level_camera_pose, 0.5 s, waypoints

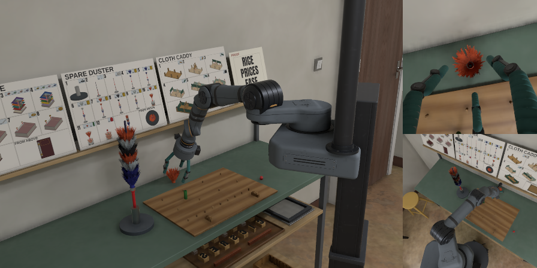R -156 823 1712, -31 88 35, 36 -23 90, 98. Base. Camera 888, -1 35 94, 100 4 0
R461706678469588535536477590098 B500500500

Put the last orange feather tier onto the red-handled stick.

R456709684469588535536477590098
